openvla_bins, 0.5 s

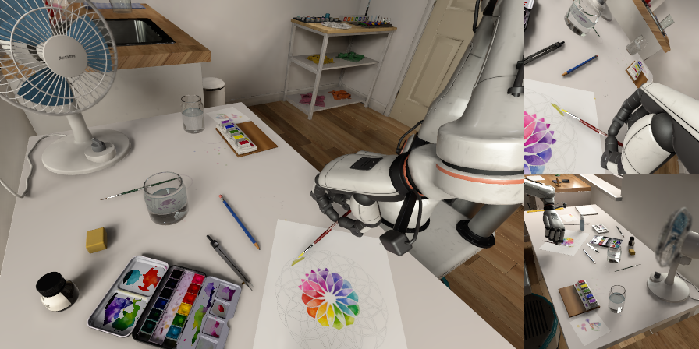R 155 94 517, 12 66 74, -64 -52 57, 0, tips 24 56 155, 27 77 156, 9 64 89, -15 61 80, -31 58 73. Base. Camera 436, 7 -77 -63

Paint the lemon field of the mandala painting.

126 130 126 128 128 128 0 128 128 128 128 128 128 128 128 128 128 128 128 128 128 128 128 128 128
